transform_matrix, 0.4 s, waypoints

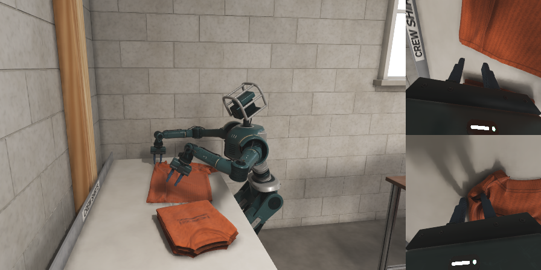R 596 -352 826, 8 -1 -100, -99 -8 -7, 33. L 511 271 924, 50 -4 -86, -86 6 -51, 40. Base. Camera 555 1727 1527, -14 -96 -23, -99 14 0
right matrix: 0.076 -0.994 0.075 0.596 -0.997 -0.077 -0.006 -0.352 0.012 -0.075 -0.997 0.826; gripper: 0.033
left matrix: -0.072 -0.860 0.505 0.511 -0.997 0.061 -0.037 0.271 0.001 -0.506 -0.862 0.924; gripper: 0.040
base: 0.000 0.000 0.000

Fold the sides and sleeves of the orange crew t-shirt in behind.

right matrix: 0.232 -0.965 0.122 0.539 -0.972 -0.234 -0.003 -0.340 0.032 -0.118 -0.993 0.894; gripper: 0.038
left matrix: -0.071 -0.860 0.505 0.511 -0.997 0.061 -0.038 0.271 0.002 -0.506 -0.862 0.925
